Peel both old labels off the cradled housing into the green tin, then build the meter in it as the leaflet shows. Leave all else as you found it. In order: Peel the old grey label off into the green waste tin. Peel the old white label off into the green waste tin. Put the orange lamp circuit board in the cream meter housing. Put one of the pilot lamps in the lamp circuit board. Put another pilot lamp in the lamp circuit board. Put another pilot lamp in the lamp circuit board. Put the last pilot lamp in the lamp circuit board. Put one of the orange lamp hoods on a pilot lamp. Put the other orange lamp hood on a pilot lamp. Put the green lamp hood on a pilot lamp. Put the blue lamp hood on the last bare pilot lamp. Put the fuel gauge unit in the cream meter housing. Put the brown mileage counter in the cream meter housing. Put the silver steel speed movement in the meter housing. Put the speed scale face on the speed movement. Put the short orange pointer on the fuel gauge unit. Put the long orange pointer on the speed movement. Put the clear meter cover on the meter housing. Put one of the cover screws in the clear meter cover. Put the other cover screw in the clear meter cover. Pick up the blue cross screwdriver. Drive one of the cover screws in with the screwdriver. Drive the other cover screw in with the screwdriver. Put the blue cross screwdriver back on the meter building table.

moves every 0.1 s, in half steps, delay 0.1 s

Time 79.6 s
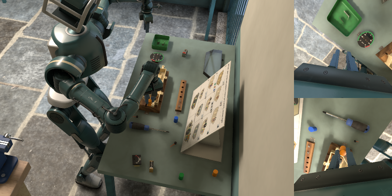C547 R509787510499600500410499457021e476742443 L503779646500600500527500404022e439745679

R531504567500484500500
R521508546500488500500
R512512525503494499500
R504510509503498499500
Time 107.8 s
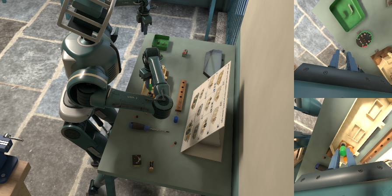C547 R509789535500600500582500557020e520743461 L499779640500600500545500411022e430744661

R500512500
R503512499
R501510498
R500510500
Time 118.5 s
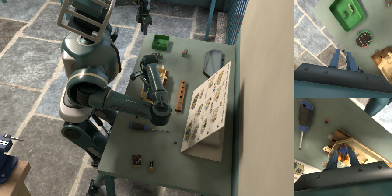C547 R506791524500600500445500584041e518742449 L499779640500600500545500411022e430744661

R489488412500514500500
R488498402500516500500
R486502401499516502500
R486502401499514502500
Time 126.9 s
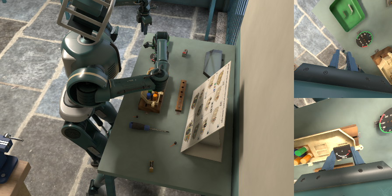C547 R521793572500600500518501598047e516739497 L499779640500600500545500411022e429743660

R504510497
R501510498
R500510500
R500510500
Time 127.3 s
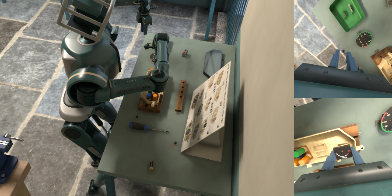C547 R522795572500600500519500598047e516740496 L499779640500600500545500411022e429743660

R500510500
R500510500
R500510500
R500510500
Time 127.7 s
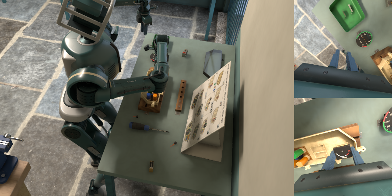C547 R522797572500600499519501598047e516741496 L499779640500600500545500411022e429743660

R500510500
R500510500
R500508500
hold
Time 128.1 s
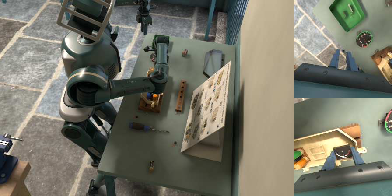C547 R522799572500600500519500598047e516742496 L499779640500600500545500411022e429743660

hold
R500502500500500500510
R500502500500500500508
hold
hold
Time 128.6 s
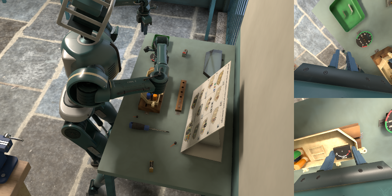C547 R522799572500600500519500598057e516742496 L499779640500600500545500411022e429743660

R500484500
R500458500
R499448481
R496462445500498500500
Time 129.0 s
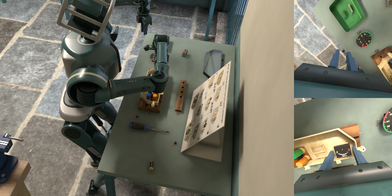C547 R522794571500600500519500598055e517739495 L499779640500600500545500411022e429743660

R494480415
R495492401500498500500
R495500397
R493502396499496502500
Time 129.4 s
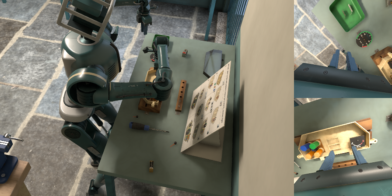C547 R521790553501600500517500598055e521738474 L499779640500600500545500411022e429743660

R492502395
R493502396499498502500
R494502394500498500500
R492502393500496500500
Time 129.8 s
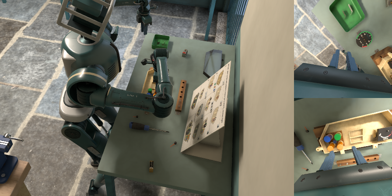C547 R519790530500600500515500599055e518739451 L499779640500600500545500411022e429743660

R492500395
R493500396497496501500
R493502396
R493502396499498502500
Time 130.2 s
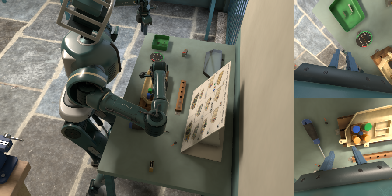C547 R518790509500600500513500599055e512739434 L499779640500600500545500411022e429743660

R492500398499498502500
R492500398500496500500
R493500396
R493500396500498500500
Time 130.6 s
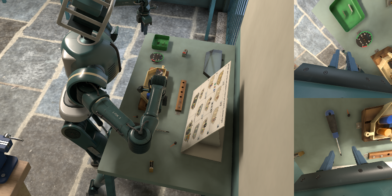C547 R516790483500600501510499599055e490738409 L499779640500600500545500411022e429743660

R494502399497496501500
R494502399
R493502396500498500500
R493504396500498500500
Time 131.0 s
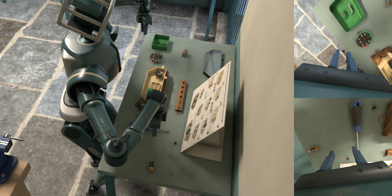C547 R515790461500600500508500600055e469736397 L499779640500600500545500411022e429743660

R494514399500496500500
R494528403
R494540415498498499500
R496546432498498499500
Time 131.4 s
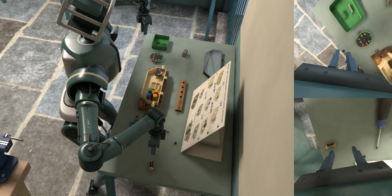C547 R513795438500600501506499600055e451734393 L499779640500600500545500411022e429743660

R496542452
R498532471500498500500
R499516486
R500506496
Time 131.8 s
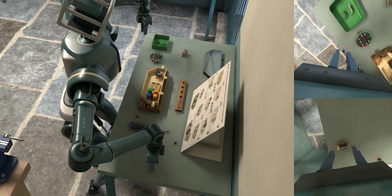C547 R513802429500600501505499600055e448734393 L499779640500600500545500411022e429743660

hold
hold
hold
hold
R498508504498498499495e500516500 Le504514500
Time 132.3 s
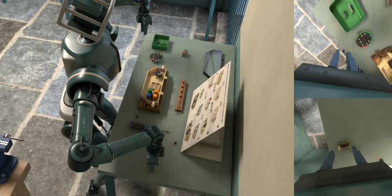C547 R513803429500600500505500600055e448734393 L499779640500600500545500411022e429743660

R496518507
R497522505499498502500
R498524504
R499524502
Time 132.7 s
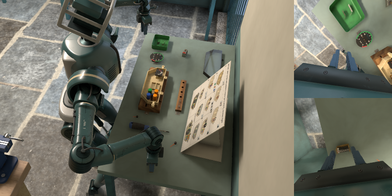C547 R512808430500600499503501600050e449736393 L499779640500600500545500411022e430745661

R500516500
R500508500
hold
hold
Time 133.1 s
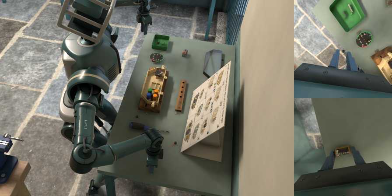C547 R512810430500600499503501600050e449737393 L499779640500600500545500411022e430745661

R500500500500500500495
hold
R500500500500500500495
R500500500500500500495
R500500500500500500495
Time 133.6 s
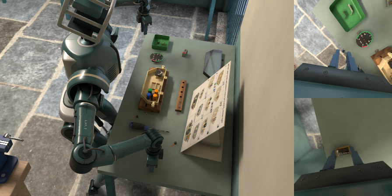C547 R512810430500600500503501600043e449737393 L499779640500600500545500411022e430745661

hold
R500500500500500500495
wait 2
R500488500
R499474502
R500448516
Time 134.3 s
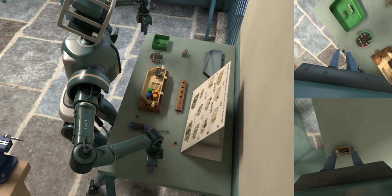C547 R512808430500600499503501600042e448736393 L499779640500600500545500411022e430745661

R502424533500502500500
R503418552
R505426566500504500500
R507448583
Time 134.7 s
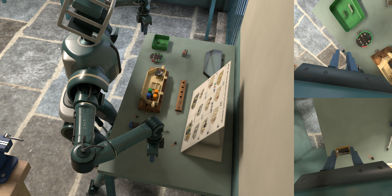C547 R512795437500600499504501600042e451736393 L499779640500600500545500411022e430745661

R507470595502504501500
R508488602502504501500e595508527
R507498604500504500500
R507500604
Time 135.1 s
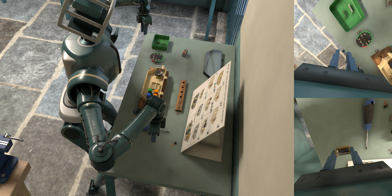C547 R514787460500600499508501600042e474738399 L499779640500600500545500411022e430745661

R507500604502504501500
R507500604
R507500604501504498500
R508500605501504498500e585502581
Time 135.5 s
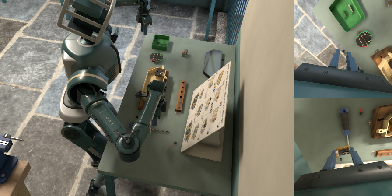C547 R515787483500600499510501599042e496741414 L499779640500600500545500411022e430745661

R508500605e577498588
R507500604502504501500e568500592
R506502606
R507500604501504498500
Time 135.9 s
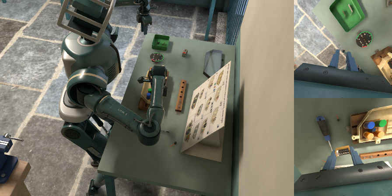C547 R517787503500600499513501599042e509741429 L499779640500600500545500411022e430745661

R507498604
R507500604502502501500
R507500604502504501500
R506500601501504498500
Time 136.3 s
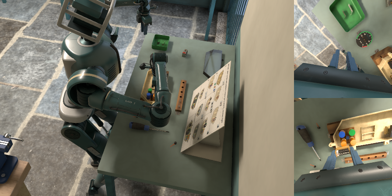C547 R518787529499600499516501599042e520741457 L499779640500600500545500411022e430745661

R507502595
R506514572501502498500
R504526546
R503524520
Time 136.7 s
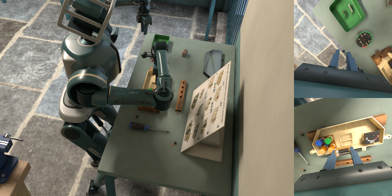C547 R519789548500600499518501598042e521741474 L499779640500600500545500411022e430745661

R500516504502500501500
R500508500
hold
hold
